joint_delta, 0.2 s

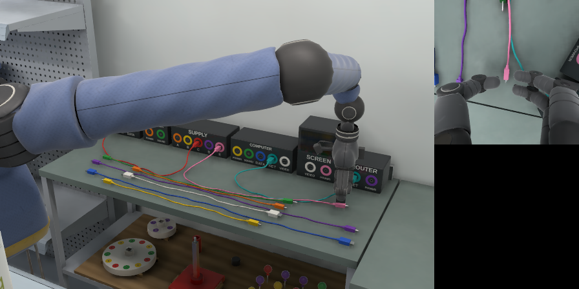R joints 110 52 -127 81 -70 15 92, 832 -570 39, 1 0 -100, 91 42 1, 23, tips 0 -23 159, 15 22 160, -15 22 160. Torso joints 675. Base. Camera -395 -1182 824, 68 60 -42, 65 -76 -2

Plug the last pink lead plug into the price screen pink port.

R495501502505504495505499t500500500i500500500m500500500 B500500500
